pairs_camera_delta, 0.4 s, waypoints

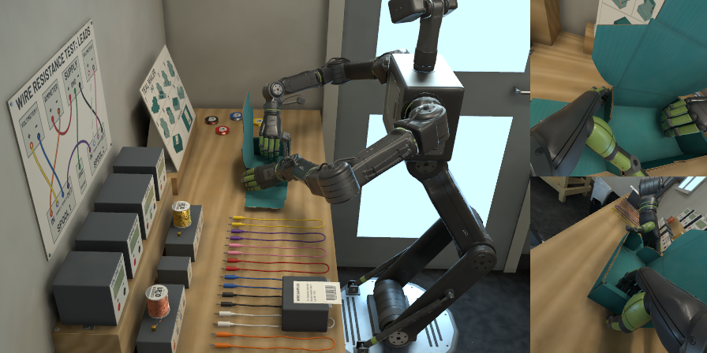R 37 -89 2102, 1 85 52, -9 52 -85, 50, tips 15 14 125, 21 79 125, 4 80 125, -13 80 122, -28 82 109. L 9 -12 1940, 10 5 99, 98 -19 -9, 96, tips 29 36 107, 21 -127 110, 4 -127 111, -12 -121 112, -28 -118 91. Base. Camera 1051, 0 -85 -53

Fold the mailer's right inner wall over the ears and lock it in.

R: position x=-1 y=+5 z=+1 rotation rx=+0.0 ry=+0.0 rz=+0.1 grip=-1 thumb thumb_x=+0 thumb_y=+0 thumb_z=+0 index index_x=+0 index_y=+0 index_z=+0 middle middle_x=+0 middle_y=+0 middle_z=+0 ring ring_x=+0 ring_y=+0 ring_z=+0 little little_x=+0 little_y=+0 little_z=+0 | L: position x=-1 y=+12 z=+5 rotation rx=+0.1 ry=-0.3 rz=+0.9 thumb thumb_x=-14 thumb_y=-3 thumb_z=+2 index index_x=+0 index_y=+1 index_z=+1 middle middle_x=+0 middle_y=+1 middle_z=+1 ring ring_x=-1 ring_y=+0 ring_z=+0 little little_x=-1 little_y=+0 little_z=+0
